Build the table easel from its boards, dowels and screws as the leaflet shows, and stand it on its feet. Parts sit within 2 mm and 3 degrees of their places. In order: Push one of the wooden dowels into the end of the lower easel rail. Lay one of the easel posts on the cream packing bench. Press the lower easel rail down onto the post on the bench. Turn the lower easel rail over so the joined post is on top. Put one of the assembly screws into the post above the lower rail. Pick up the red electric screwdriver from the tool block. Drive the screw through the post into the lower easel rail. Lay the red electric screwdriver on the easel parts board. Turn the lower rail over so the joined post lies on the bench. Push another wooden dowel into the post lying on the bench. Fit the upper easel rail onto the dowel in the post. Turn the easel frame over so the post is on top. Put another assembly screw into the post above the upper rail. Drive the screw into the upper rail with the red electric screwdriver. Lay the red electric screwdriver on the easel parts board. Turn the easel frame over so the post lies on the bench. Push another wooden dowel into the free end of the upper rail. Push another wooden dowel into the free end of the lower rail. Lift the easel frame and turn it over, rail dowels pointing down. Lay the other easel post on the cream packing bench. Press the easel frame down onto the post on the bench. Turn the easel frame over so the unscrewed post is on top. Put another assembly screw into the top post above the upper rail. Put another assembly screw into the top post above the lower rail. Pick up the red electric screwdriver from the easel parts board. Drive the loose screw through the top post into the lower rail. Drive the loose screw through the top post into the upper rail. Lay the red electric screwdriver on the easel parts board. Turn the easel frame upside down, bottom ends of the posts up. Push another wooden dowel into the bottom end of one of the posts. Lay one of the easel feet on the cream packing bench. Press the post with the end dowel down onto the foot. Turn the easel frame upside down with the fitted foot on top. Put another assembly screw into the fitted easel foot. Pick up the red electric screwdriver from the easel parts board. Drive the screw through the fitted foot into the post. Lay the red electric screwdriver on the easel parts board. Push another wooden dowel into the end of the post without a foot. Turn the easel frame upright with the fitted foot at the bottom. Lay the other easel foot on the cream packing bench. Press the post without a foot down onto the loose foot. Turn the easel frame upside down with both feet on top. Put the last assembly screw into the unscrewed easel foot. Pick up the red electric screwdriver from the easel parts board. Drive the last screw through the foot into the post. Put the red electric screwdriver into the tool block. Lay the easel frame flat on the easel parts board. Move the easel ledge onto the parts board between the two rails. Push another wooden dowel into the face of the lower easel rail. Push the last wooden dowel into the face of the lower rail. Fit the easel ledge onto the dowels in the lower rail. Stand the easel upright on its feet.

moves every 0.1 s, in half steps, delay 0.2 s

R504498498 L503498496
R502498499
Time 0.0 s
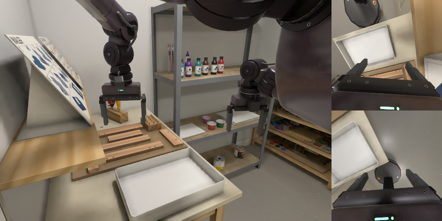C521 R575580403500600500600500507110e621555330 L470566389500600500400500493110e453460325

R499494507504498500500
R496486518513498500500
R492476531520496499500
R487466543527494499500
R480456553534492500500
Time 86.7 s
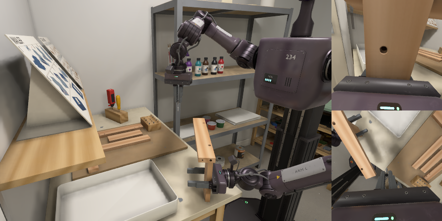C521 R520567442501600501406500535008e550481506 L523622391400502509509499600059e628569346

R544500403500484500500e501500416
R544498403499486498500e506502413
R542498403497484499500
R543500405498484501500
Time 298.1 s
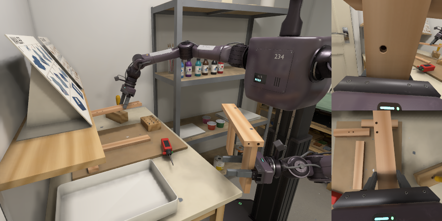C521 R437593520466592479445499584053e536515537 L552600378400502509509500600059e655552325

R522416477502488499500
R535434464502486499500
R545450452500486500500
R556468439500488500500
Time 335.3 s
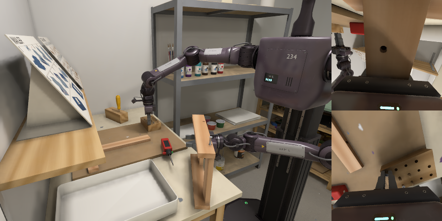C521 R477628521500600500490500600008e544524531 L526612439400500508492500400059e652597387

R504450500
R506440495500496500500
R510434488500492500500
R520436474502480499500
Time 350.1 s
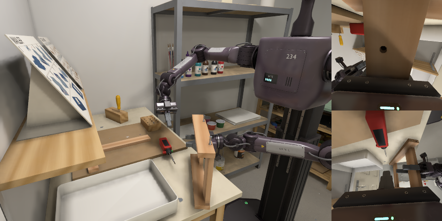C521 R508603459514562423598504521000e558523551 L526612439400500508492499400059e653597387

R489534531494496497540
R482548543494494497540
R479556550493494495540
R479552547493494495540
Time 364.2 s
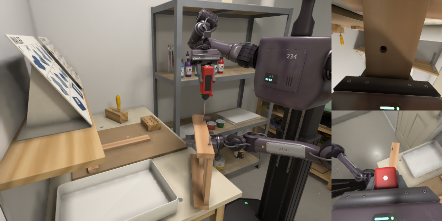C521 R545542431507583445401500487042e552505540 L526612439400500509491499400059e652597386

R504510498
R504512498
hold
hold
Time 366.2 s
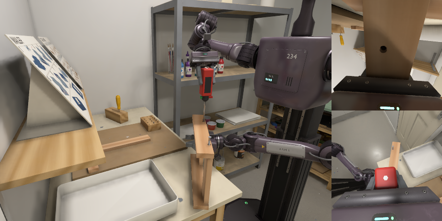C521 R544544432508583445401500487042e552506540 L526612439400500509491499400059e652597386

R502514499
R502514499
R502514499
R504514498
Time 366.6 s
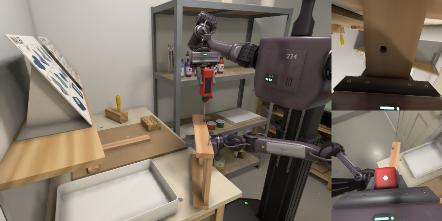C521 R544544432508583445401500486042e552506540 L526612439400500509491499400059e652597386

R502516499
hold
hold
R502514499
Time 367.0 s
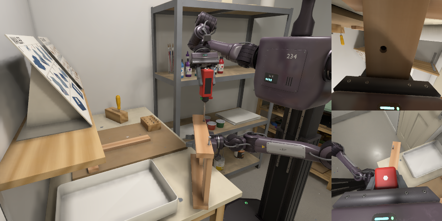C521 R545545432508583445401500486042e552506541 L526612440400500509491499400059e652597386

R502514499
hold
R502514499
hold
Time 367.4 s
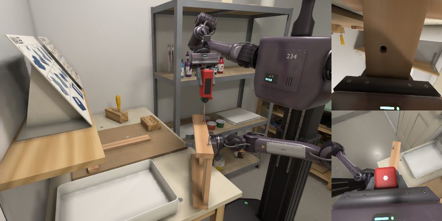C521 R545545432508583445401500486042e552507541 L526612440400500509491499400059e652597386

hold
hold
hold
hold
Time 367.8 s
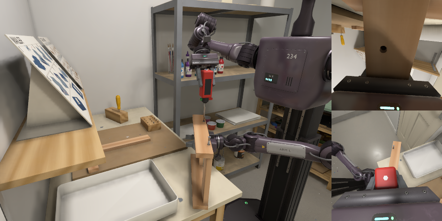C521 R545546432508583445401500486042e552507541 L526612440400500510490499400059e652597386

L503496496495492498500
R502508499
R502508499
L501496497
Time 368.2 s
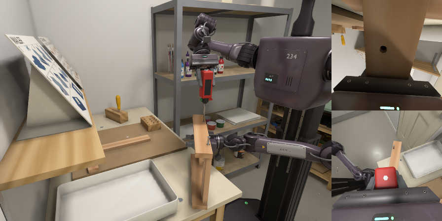C521 R545546432509583445401500485042e552507541 L526612440401500510490499401059e653597385

hold
R502510499
hold
hold
R500512500
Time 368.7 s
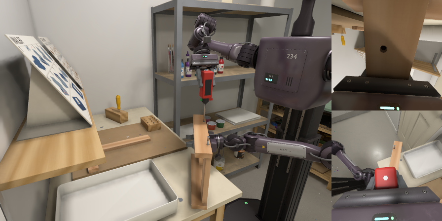C521 R545546432509583445401500485042e552507541 L526612440401501510490499401059e652597385

hold
hold
R501514497
hold
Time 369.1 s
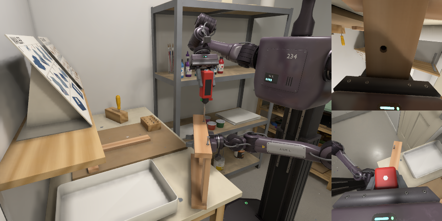C521 R545546432509583445401500485042e552507541 L526612440400501510490499400059e652597386

hold
R502516499
hold
hold
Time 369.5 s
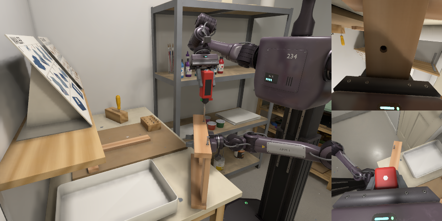C521 R545546432508583445401500485042e552507541 L526612440400501509491499400059e652597386

hold
R502518499
hold
hold
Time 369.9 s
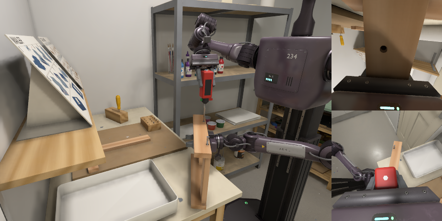C521 R545546432508583445401500486042e552507541 L526612439400500509491499400059e652597386

R502520499
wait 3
R501522497
hold
hold
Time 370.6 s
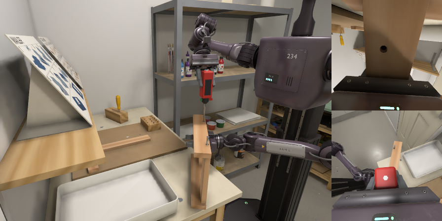C521 R545546432508583445401500486042e552507541 L526612439400501509491499400059e652597386

R502524499
hold
hold
hold
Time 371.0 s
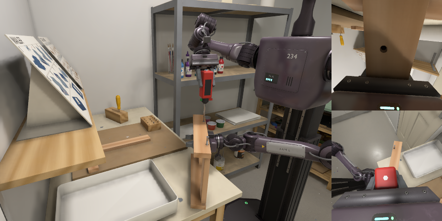C521 R545546432508583445401500486042e552507541 L526612439400500509491499400059e652597386

R501526497
hold
hold
R504528498
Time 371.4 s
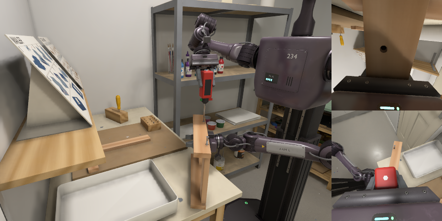C521 R545546432508583445401500486042e552507541 L526612439400500509491499400059e652597386

hold
hold
R501530497
hold
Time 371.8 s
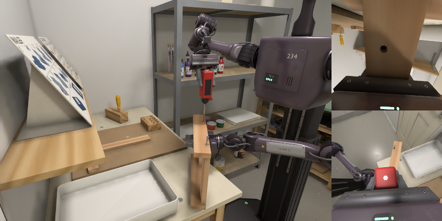C521 R545546432508583445401500486042e552507541 L526612439400500509491499400059e652597386

hold
hold
hold
hold
hold
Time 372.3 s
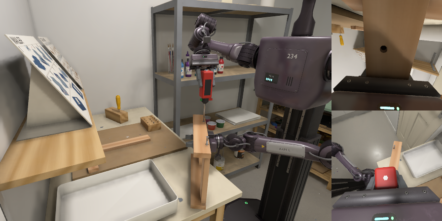C521 R545546432508583445401500486042e552507541 L526612439400500508492499400059e652597386

R502532499
hold
hold
R503532496
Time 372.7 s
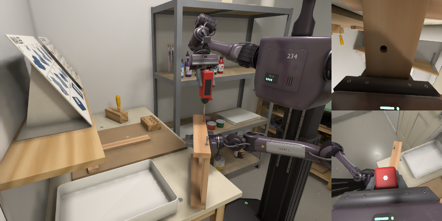C521 R545546432508583445401500486042e552507541 L526612439400500508492499400059e652597387

hold
hold
hold
hold
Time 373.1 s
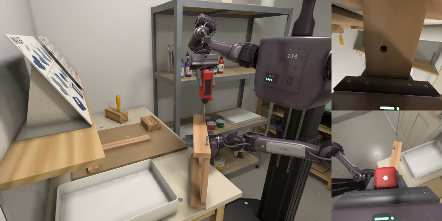C521 R545546432508583445401500486042e552507541 L526612439400500508492499400059e652597387

hold
R502524499
R502514499
R504492498
R504468498e501482493
R503440494e501470488
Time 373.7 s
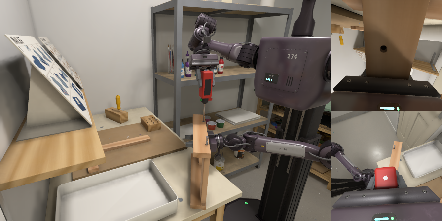C521 R544546432508583445401500486042e552507541 L526612440400500509491499400059e652597386

R505422488
R504436469
R496456446
R491474419
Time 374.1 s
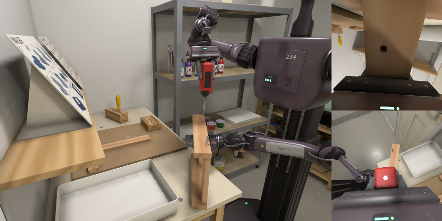C521 R544535430506583445401501490042e551500536 L526612440400501507493499400059e653597388

R491486401
R492492394
R493492393e481470404
R494494399e487476407
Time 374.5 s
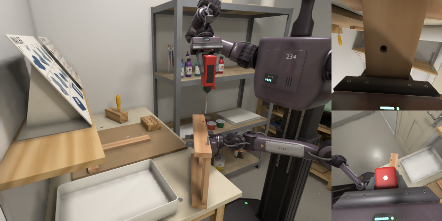C521 R542530411507584445401501489042e544494517 L526612439400501507493499400059e652597388

R493498409e494484415
R493506431e495494435
R496512454e496502457
R500514479e496506480
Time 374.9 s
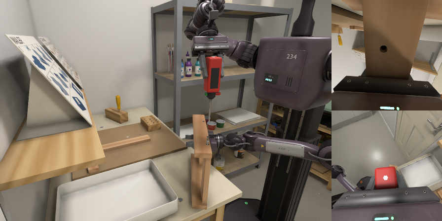C521 R540530390507584445401501489042e543489499 L526612439400501507493499400059e652597388

R503510496
R504504500
hold
R504498500
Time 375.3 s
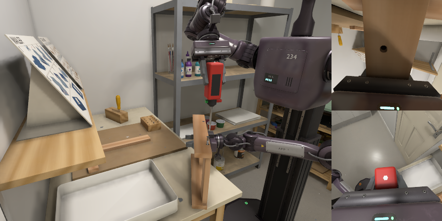C521 R539533385507583445401501490042e542490497 L526612439400501507493499400059e653597388

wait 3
L504498498
L504500498495498498500
L502502499
L503504501493498499500
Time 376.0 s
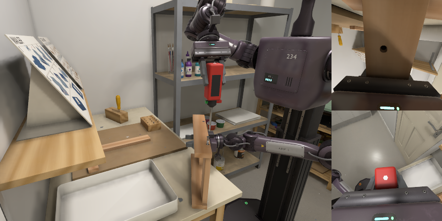C521 R539533385507583445401501489042e542490497 L526612439400501506494499400059e653597388

hold
hold
hold
R501500502
R501502502
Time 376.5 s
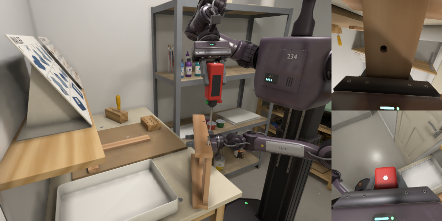C521 R540533385507583445401501489042e542490497 L526612439400501506494499400059e652597388

R500506500
R499510498
R498512496
R499510498
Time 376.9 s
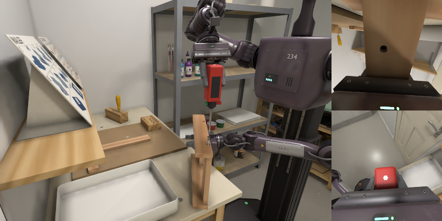C521 R539535385507583445401501489042e542491496 L526612439400501506494499400059e652597388

R502506499
R503502501
hold
hold
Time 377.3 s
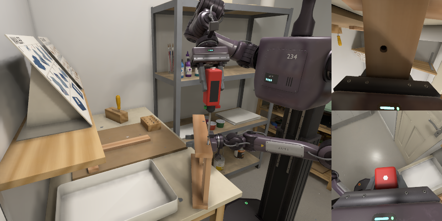C521 R538537384507583445401501489042e541493496 L526612439400501506494499400059e652597388

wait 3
R502498504
hold
hold
R503496501
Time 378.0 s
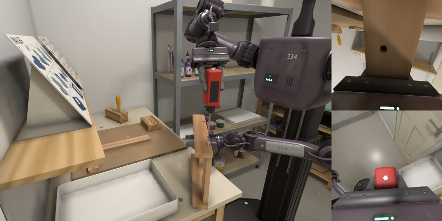C521 R538538385507583445401501489042e541493496 L526612439400501506494499400059e652597388

hold
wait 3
R505498502
R505500502
R504502500
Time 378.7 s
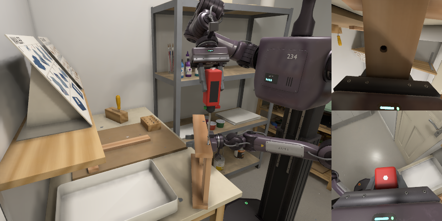C521 R539538385507583445401501489042e541493496 L526612439400501506494499400059e652597388

R503504501
R503506501
R503508501
R503510501
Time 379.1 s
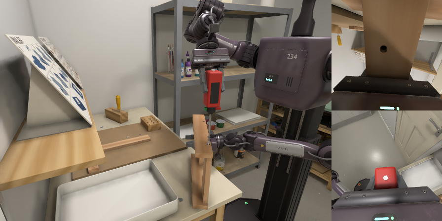C521 R539539384507583445401501489042e541493496 L526612439400501506494499400059e652597388

R501512502
R501512502502500499500
R501514502
R501514502
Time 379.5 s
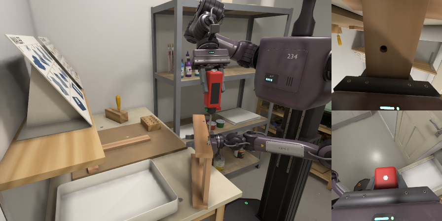C521 R539539384507583445401501489042e541494496 L526612439400501506494499400059e652597388

hold
R501514502
hold
R502514499
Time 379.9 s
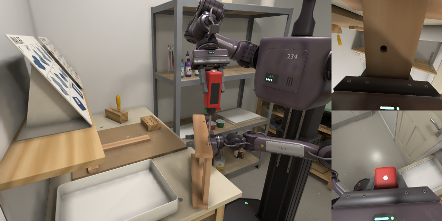C521 R539539385507583445401501489042e541494496 L526612439400501506494499400059e652597388

R502514499
R501514502
R501514502
hold
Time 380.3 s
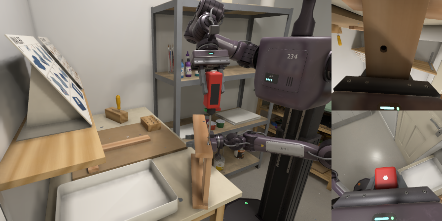C521 R539540385507583445401501488042e541494496 L526612439400501506494499400059e652597388

hold
hold
hold
hold
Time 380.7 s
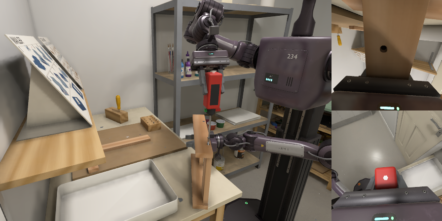C521 R539540385507583445401501488042e541494496 L526612439400501506494499400059e652597388

hold
hold
hold
R503508501
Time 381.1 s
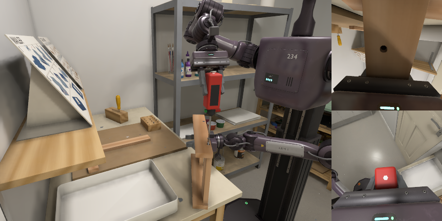C521 R539540385507583445401501488042e541494496 L526612439400501506494499400059e652597388

R503510501
hold
hold
R500510500
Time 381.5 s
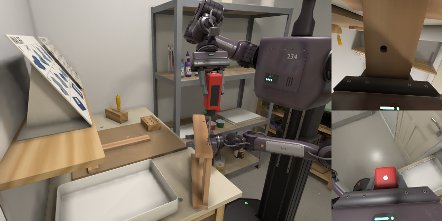C521 R539541385507583445401500488042e541494496 L526612439400501506494499400059e652597388

hold
R501512502
hold
hold
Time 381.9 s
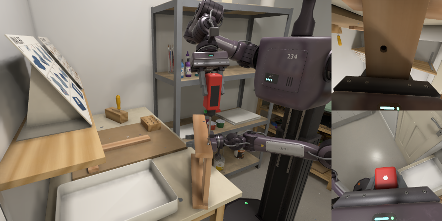C521 R539541384507583445401501488042e541494496 L526612439400501506494499400059e652597388

R500512500
R500512500
hold
R503514501
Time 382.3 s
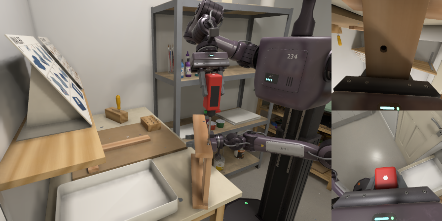C521 R539541384507583445401501488042e540495496 L526612439400501506494499400059e652597388

hold
hold
R500514500
R500514500
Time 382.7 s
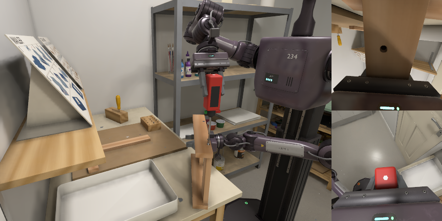C521 R539541385507583445401500488042e540495496 L526612439400501506494499400059e652597388

hold
R501514502
R501516502
hold
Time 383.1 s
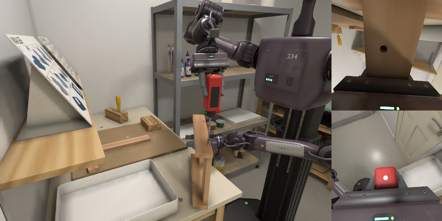C521 R539542385507583445401500487042e540495496 L526612439400501506494499400059e652597388

R500516500
hold
R500516500
hold
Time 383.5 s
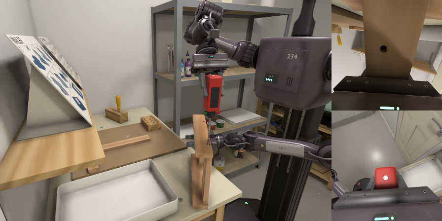C521 R539542385508583445401501487042e540495496 L526612439400501506494499400059e652597388

R500516500
R500516500
hold
R501516502
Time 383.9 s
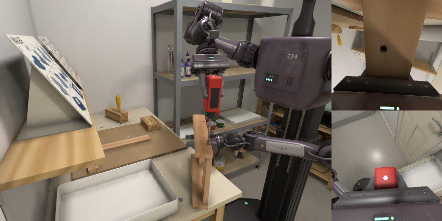C521 R539542385508583445401501487042e540495496 L526612439400501506494499400059e652597388

R501516502
R500516500
R500516500
R500516500
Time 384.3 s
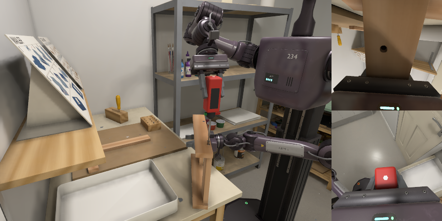C521 R539543385508583445401500487042e540496496 L526612439400501506494499400059e652597388

R500516500
R500516500
R500516500
R500516500
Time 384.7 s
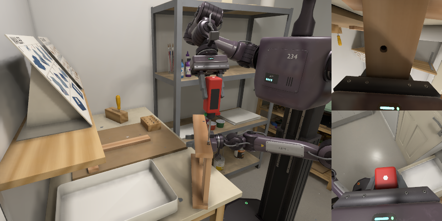C521 R539543385508583445401500487042e540496496 L526612439400501506494499400059e652597388

R501516502
R501516502
R500516500
R500516500
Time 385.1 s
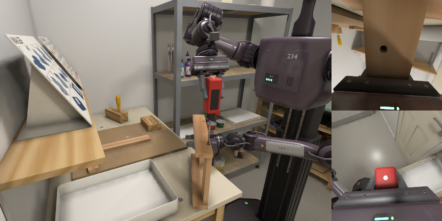C521 R539544385508583445401500486042e540496497 L526612439400501506494499400059e652597388

R500518500
hold
hold
hold
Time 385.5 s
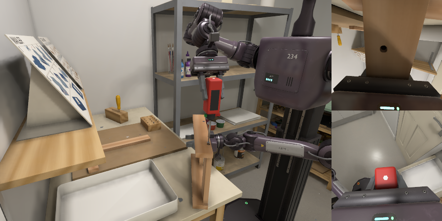C521 R539544385508583445401500486042e540496496 L526612439400501506494499400059e652597388

hold
hold
hold
hold
